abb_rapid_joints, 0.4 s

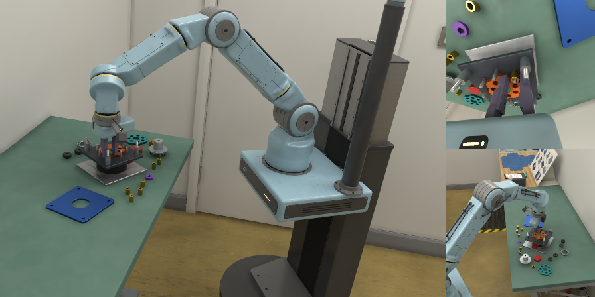R joints -4 43 5 80 -22 68 53, 654 67 75, 0 0 -100, 89 46 0, 20. Torso joints 474. Base. Camera 825 1254 692, -35 -83 -44, -93 34 11
MoveAbsJ [-3.7,42.7,4.6,79.7,-22.3,67.8,53.2], vmax, fine, tool0;
g_MoveTo 20.0;
Set_torso [474.0];
Set_base [0.0,0.0,0.0];

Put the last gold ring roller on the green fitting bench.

MoveAbsJ [-3.6,42.4,4.6,80.5,-22.2,67.2,53.4], vmax, fine, tool0;
Set_base [0.2,-0.1,0.0];
